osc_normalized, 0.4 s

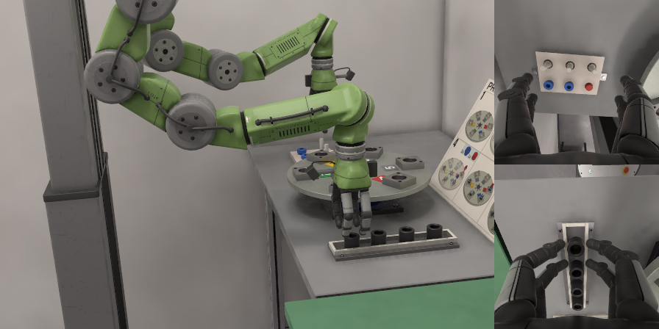R 446 -230 59, 0 0 -100, -1 100 0, 31, tips 18 -24 146, 18 22 146, -18 22 146, -18 -22 146. L 519 341 128, 0 0 -100, 6 -100 0, 126, tips 18 74 147, 18 -74 147, -18 -74 147, -18 74 147. Base. Camera 111 -1532 645, 9 94 -31, 99 -12 -6

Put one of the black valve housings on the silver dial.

[-0.005, -0.001, 0.002, 0.000, 0.000, 0.000, 0.48, 0.000, -0.007, 0.003, 0.000, 0.019, 0.006, 0.000, 0.019, 0.006, 0.000, -0.019, 0.006, -0.005, -0.001, 0.008, 0.000, 0.000, 0.000, -1.00, 0.000, 0.000, 0.000, 0.000, 0.000, 0.000, 0.000, 0.000, 0.000, 0.000, 0.000, 0.000, 0.000, 0.000, 0.000]
